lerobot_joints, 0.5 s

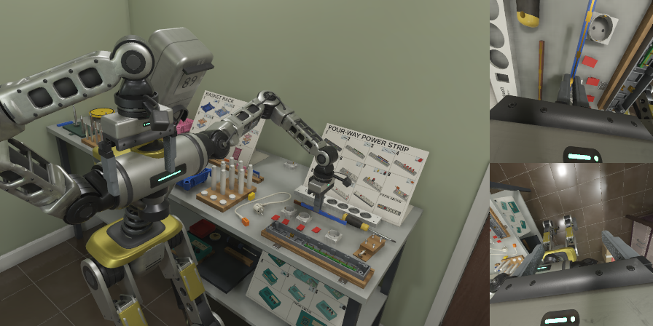R joints 164 40 -115 96 -33 111 -125, 282 -192 471, 0 0 -100, 0 -100 0, 110. L joints 20 106 -43 104 100 -65 5, 304 515 73, 0 0 -100, 2 -100 0, 7. Torso joints 377. Base. Camera 775 -522 793, -55 70 -45, 77 64 5
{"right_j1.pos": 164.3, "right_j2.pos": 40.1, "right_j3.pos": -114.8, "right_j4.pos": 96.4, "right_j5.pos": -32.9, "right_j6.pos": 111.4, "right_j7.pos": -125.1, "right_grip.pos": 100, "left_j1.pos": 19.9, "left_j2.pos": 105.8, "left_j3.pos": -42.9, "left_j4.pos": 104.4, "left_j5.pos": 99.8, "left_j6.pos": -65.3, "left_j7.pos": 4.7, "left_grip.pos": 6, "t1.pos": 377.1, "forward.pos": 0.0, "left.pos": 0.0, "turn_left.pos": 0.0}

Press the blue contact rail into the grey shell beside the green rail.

{"right_j1.pos": 164.3, "right_j2.pos": 40.2, "right_j3.pos": -114.8, "right_j4.pos": 96.4, "right_j5.pos": -33.0, "right_j6.pos": 111.4, "right_j7.pos": -125.2, "right_grip.pos": 100, "left_j1.pos": 26.7, "left_j2.pos": 74.3, "left_j3.pos": -26.4, "left_j4.pos": 106.6, "left_j5.pos": 76.7, "left_j6.pos": -95.2, "left_j7.pos": 24.7, "left_grip.pos": 0, "t1.pos": 377.1, "forward.pos": 0.1, "left.pos": 0.0, "turn_left.pos": 0.0}
